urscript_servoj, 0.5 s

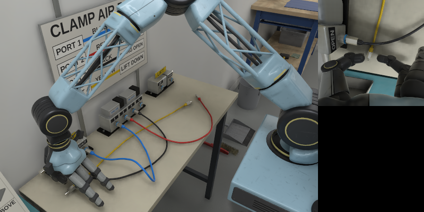R joints -6 48 44 99 -43 51 -122, 617 410 29, 1 0 -100, -98 -19 -1, 31, tips 0 -28 157, 30 125 157, 0 26 160, -30 125 157. Torso joints 473. Camera 90 716 726, 44 -68 -58, -84 -54 0
servoj([-0.0977, 0.8443, 0.7763, 1.7259, -0.7510, 0.8844, -2.1257])
rq_move(203)
set_thumb([0.000, -0.028, 0.157])
set_index([0.030, 0.125, 0.157])
set_middle([0.000, 0.026, 0.160])
set_ring([-0.030, 0.125, 0.157])
set_torso([0.473])

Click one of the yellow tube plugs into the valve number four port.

servoj([-0.1080, 0.8680, 0.7564, 1.7322, -0.7749, 0.8541, -2.1205])
set_ring([-0.030, 0.124, 0.157])
